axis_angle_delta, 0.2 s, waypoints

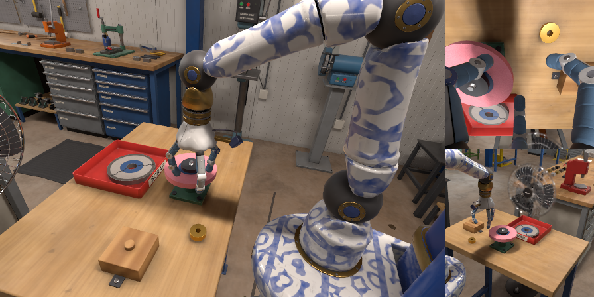R 406 53 137, 0 0 -100, 36 93 0, 77, tips 0 -46 146, 40 23 146, -40 23 146. Base. Camera 192 469 503, 29 -80 -52, -92 -38 8

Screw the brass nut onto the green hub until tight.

position: -2.5 3.3 -2.0; rotation: 0.04 0.96 0.27 0.5; gripper: 7.7; thumb: 0.0 0.0 0.0; index: 0.1 0.0 0.0; middle: 0.0 0.0 0.0
base: 0.0 0.0 0.0
